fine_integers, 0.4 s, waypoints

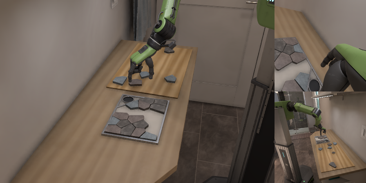R 321 -406 133, 2 1 -100, 95 -31 2, 51, tips 15 1 124, 15 92 126, 6 43 74, -10 40 66. Base. Camera 980 437 732, -52 -67 -53, -80 60 1
32083,-40561,13295,25335,18436,345,5136,1495,139,12443,1486,9213,12556,648,4337,7392,-1025,4044,6621,0,0,0

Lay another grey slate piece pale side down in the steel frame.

32169,-40488,13363,25317,18437,366,5166,1497,112,12440,1491,9200,12551,649,4338,7403,-1023,4049,6627,4,0,-468
